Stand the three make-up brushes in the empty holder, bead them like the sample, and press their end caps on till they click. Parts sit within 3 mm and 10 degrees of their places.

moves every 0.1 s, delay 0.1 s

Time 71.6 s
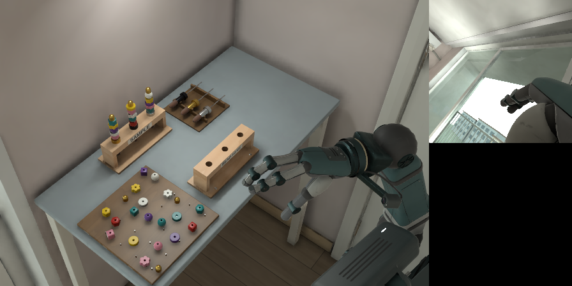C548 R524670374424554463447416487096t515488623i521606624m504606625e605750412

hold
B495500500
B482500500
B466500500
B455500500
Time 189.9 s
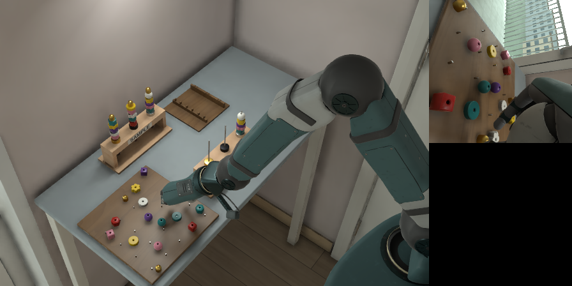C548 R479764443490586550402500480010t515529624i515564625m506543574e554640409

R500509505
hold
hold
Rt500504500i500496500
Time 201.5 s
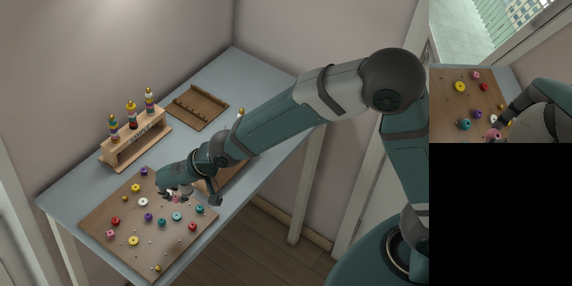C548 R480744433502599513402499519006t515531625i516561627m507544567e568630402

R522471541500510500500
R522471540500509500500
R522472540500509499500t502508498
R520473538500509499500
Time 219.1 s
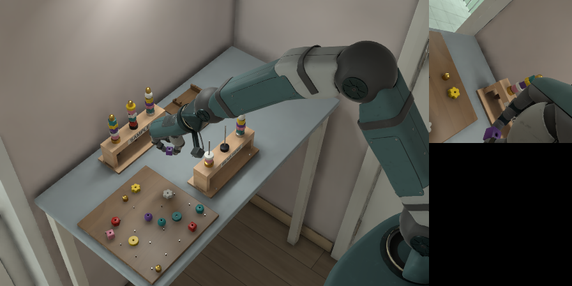C548 R476741464505598518405499530004t515533624i516560625m506544568e562636413

R538466495500503499500
R537469495500503499500
R531477497500503499500
R523485498
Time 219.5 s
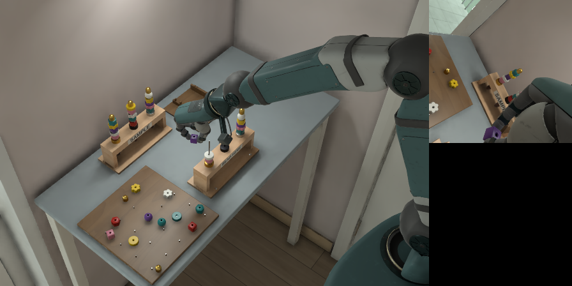C548 R491727462506598518406499534004t515533624i516560625m506544568e578627405

R512492500500502500500
hold
R501500501
R500500500500500499500
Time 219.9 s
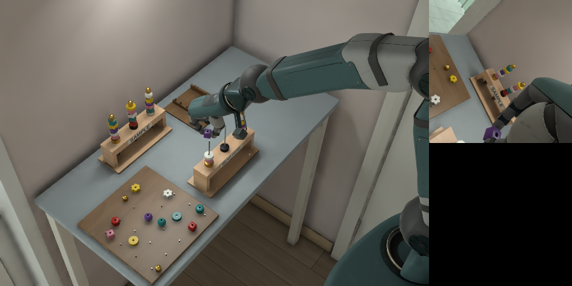C548 R497723461506598518407499536004t515533624i516560625m506544568e584625402

hold
R500500500
R500502501
R502508504500501500500
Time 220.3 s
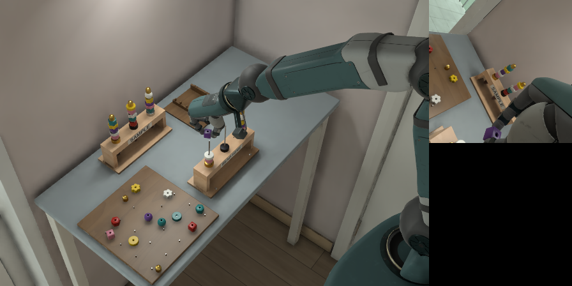C548 R497723461507598518407500536004t515533624i516560625m506544568e584625402

R503513506
R503513505500501500500
R502509502
R501507500
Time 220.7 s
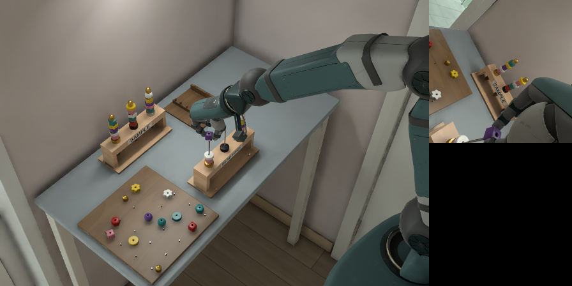C548 R498727463507598518407500537004t515533624i516560625m506544568e582626404

R500509500
R500512500499501500500
R500512500499502501500
R500511501496507502500
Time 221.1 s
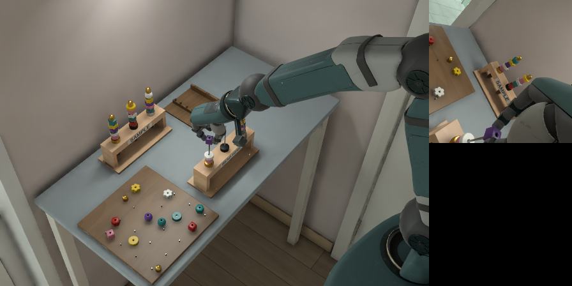C548 R498731463507598517407500538004t515533624i516560625m506544568e580626405

R500510502492512504500
R501509503491515505500
R501509503491516506500
R502509502491516506500
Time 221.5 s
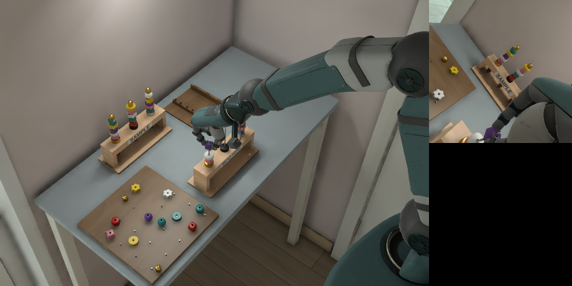C548 R498736463504600507414500551004t515533624i516560625m506544568e578628407

R502510501492515506500
R502510501493513506500
R501510501495511505500t500503499i500497499
R501506501497506503500t500501500i500499500
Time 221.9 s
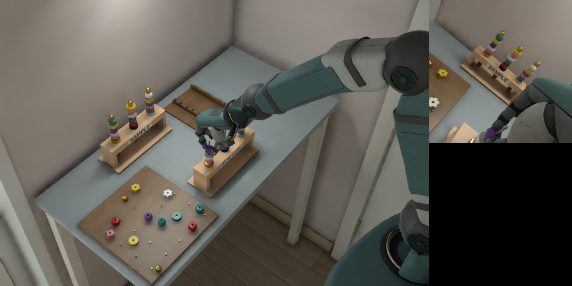C548 R499740463495600495427500568004t515533624i516560625m506544568e577628409

Rt500499500i500501500
R500500500t500497500i500503500
R500500500500500500500t500495500i500505500
Rt500494500i499506500m500500502
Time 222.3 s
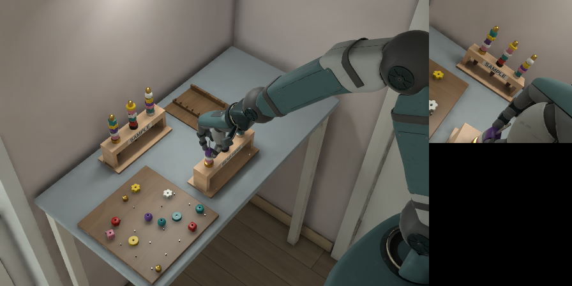C548 R499741464492599493430500572006t515532624i516561626m506544568e576629410

Rt500496500m500501503
Rm500501504
Rm500500502
Rm500500502
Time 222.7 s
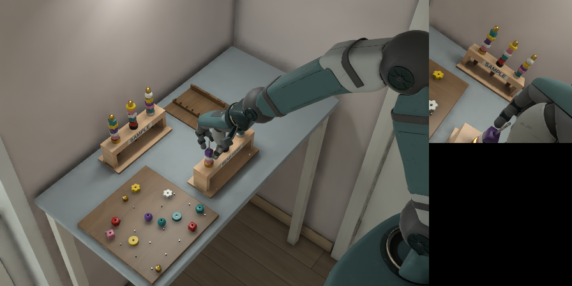C548 R499741464492599493430500572015t515526624i515568626m506544571e576629410

Rm500500502
hold
Rm500500502
R500499500t500499500i500501500
R500491500
R499481500
R497472500
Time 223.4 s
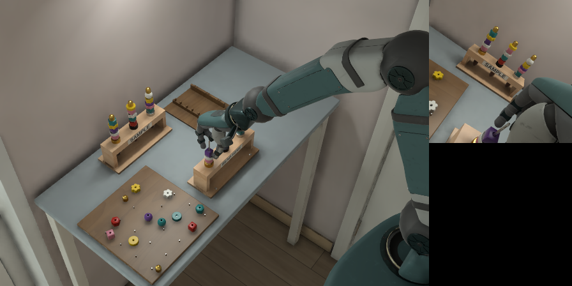C548 R499740464492599493430500572016t515525624i515569626m507544574e577629409

R492470499
R482483497499499501500
R472500496499498501500
R464518495498498502500
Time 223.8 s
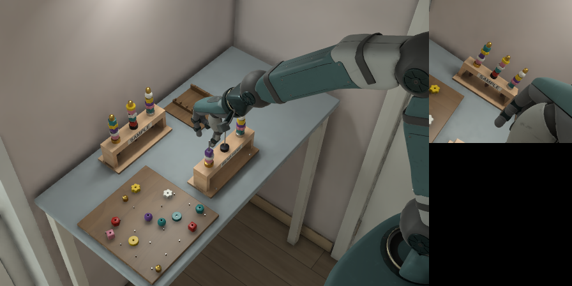C548 R495730463491599492430500571016t515525624i515569626m507544574e580627406

R461528494498498502500
R460532493498498502500
R460533493498498503500
R460533493498499503500
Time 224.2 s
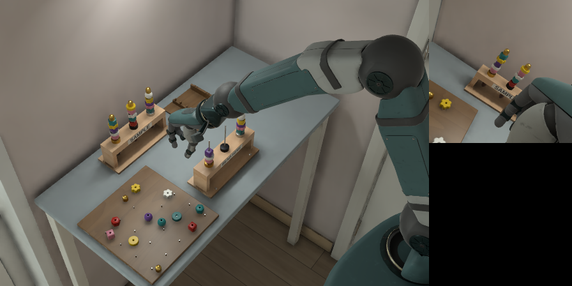C548 R480739461490599489428501569016t515525624i515569626m507544574e567633412

R460533493498499503500
R461532494498499503500
R463531494
R470525495498500502500
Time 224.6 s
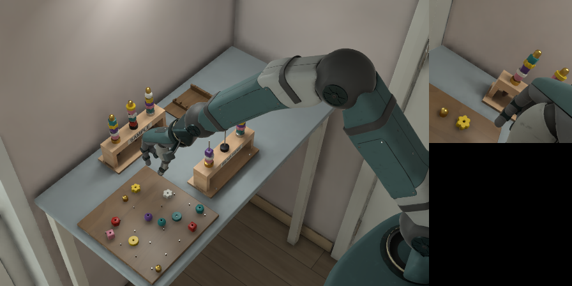C548 R463753458487598486427500568016t515525624i515569626m507544574e552644416

R478518496499500502500
R489509498
hold
hold
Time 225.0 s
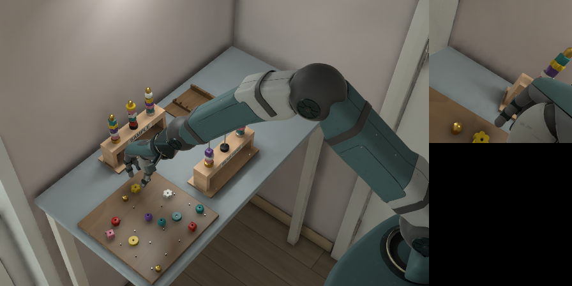C548 R454761456486598484426500568016t515525624i515569626m507544574e544652418

hold
R499507498
R497513497500499500500
R497516497
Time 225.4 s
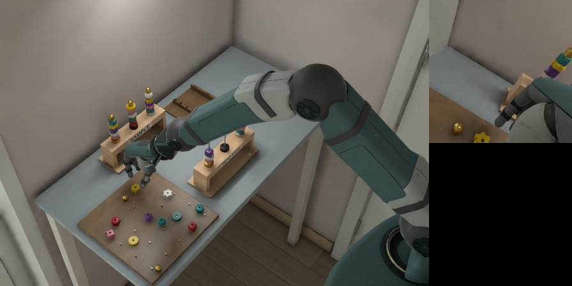C548 R453762456485598484426500568016t515525624i515569626m507544574e544653418

R498514498
R499508498
R500503499
hold
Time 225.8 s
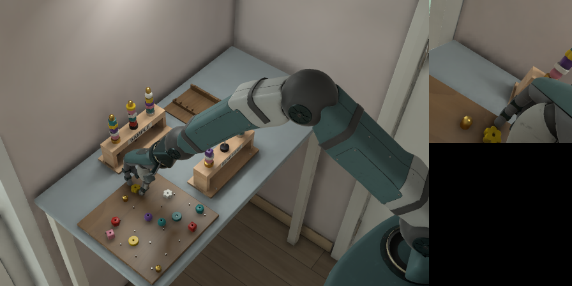C548 R452767455485598484426500567016t515525624i515569626m507544574e541656419

Rt500505500i500494500
Rt500505500
Ri500494500
Rt500505500i501493500
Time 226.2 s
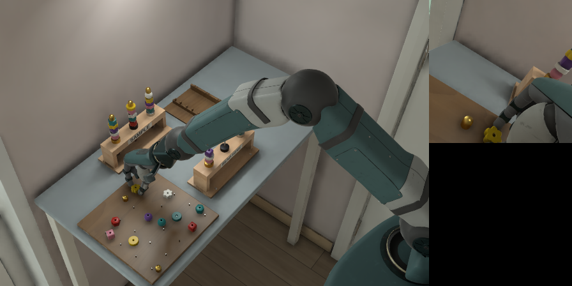C548 R453767455485598484426500567011t515528625i515565626m507544574e541656419

Rt500503499i500496499m500500499
Rm500500498
Rt500502499m500500497
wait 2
R500489500
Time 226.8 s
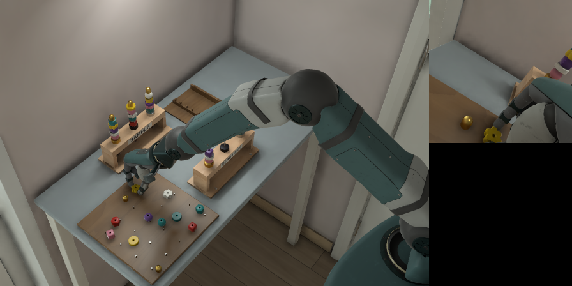C548 R452767455485598484426500567011t515528624i515563626m507544572e541656419

R503478501
R515467503500502500500
R528463506500503500500
R537462507500504500500
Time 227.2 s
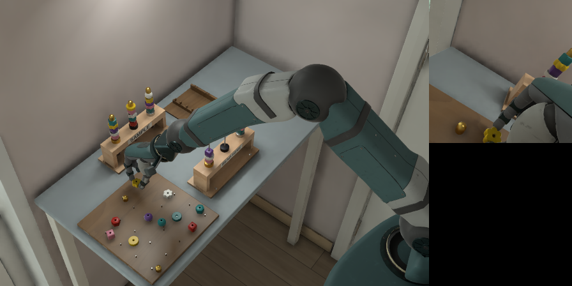C548 R455760456485598484426500568011t515528624i515563626m507544571e546651417

R542464508500505500500
R543465509500506500500
R544466509500506499500
R544466509500506499500
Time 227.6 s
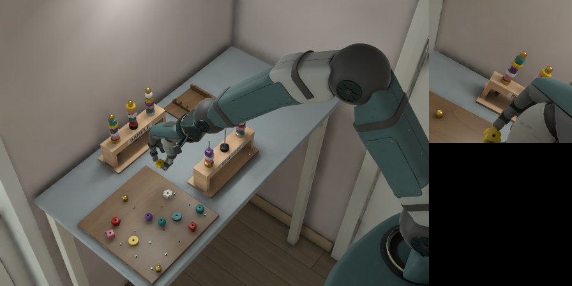C548 R469746458484598485431499572011t515528624i515563626m507544571e560637414

R544465509500506499500
R544466510500507499500
R543468509500507499500
R536474508500506499500
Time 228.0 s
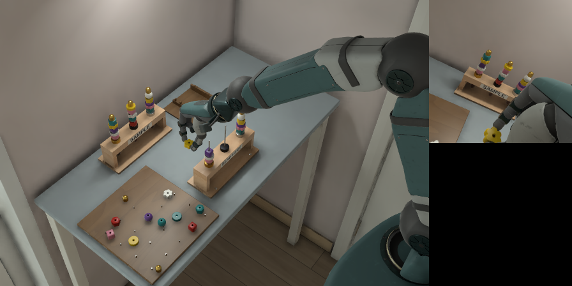C548 R489730462482598487438499578011t515528624i515563626m507544571e577628407

R527482507500504499500
R514491505
R505497502
hold
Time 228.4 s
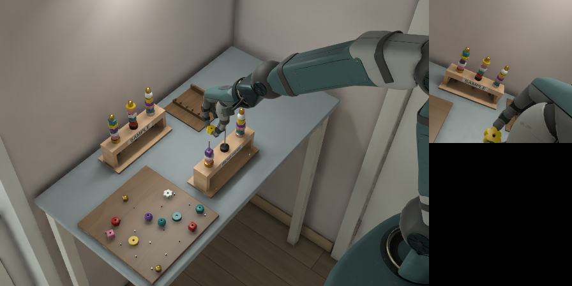C548 R500722465482598488443499582011t515528624i515563626m507544571e587625402

hold
R497511499
R494520497500499500500
R494518497
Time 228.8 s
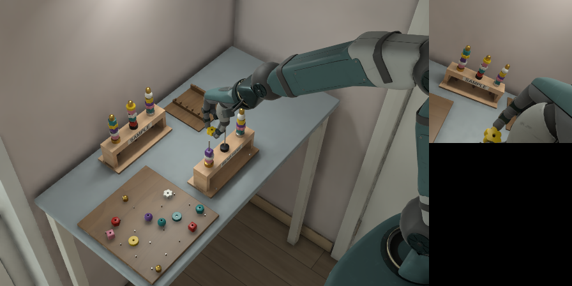C548 R500723465482598488443500582011t515528624i515563626m507544571e586625403

R497510499
R500507500
R500508500500500500500
R500509500501498499500
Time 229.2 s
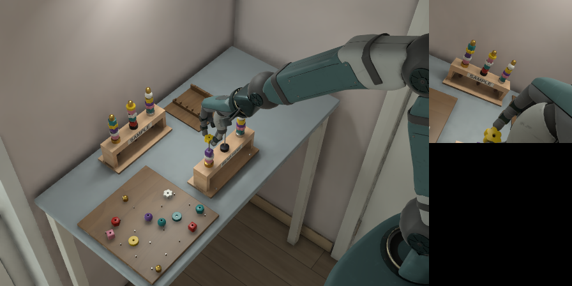C548 R499730464482598488442500581011t515528624i515563626m507544571e583626405

R500508500502496498500
R499507499504492495500
R498506499505488493500
R498506499507486492500
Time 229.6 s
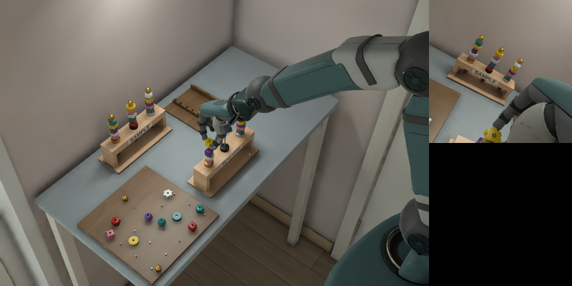C548 R498733464488599490435500576011t515528624i515563626m507544571e581627406

R498506499507486493500
R498506498508486494500
R498506498508486494500
R499506498507487495500
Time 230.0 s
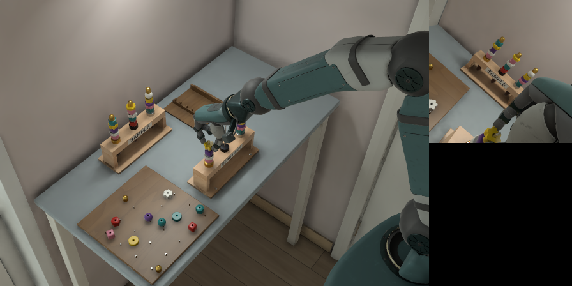C548 R498736464499600500421499561011t515528624i515563626m507544571e578628407

R499506498506489496500i500498500m500500499
R500504499503494497500t500501500i500499500
R500502499501498499500t500499500i500501500m500500501
Rt500496500i500503500m500500501
